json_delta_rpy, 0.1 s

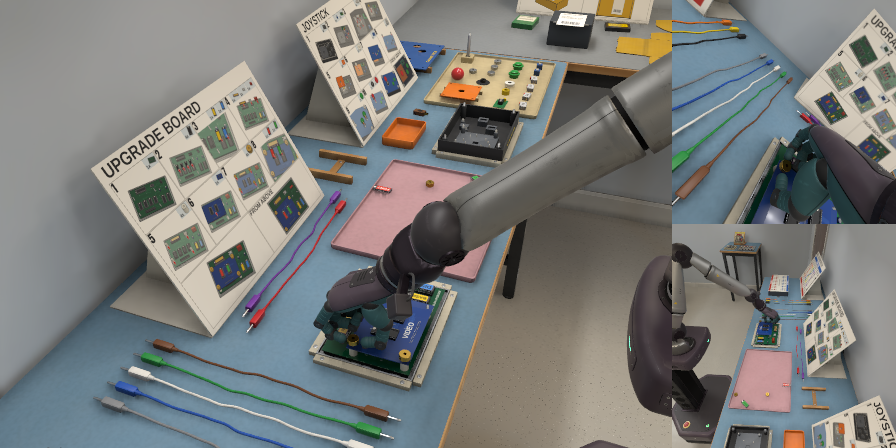R 521 253 26, -2 -1 -100, 100 7 -2, 10, tips 17 29 106, 18 65 108, 6 44 73, -10 41 64, -21 39 58. Base. Camera 275 859 693, 33 -75 -57, -92 -39 -3

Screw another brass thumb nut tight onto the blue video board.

{"arm": {"position": {"x": 0.0, "y": 0.6, "z": -0.3}, "rotation": {"roll": 0.4, "pitch": 0.2, "yaw": 5.4}, "grip": 0.10}}
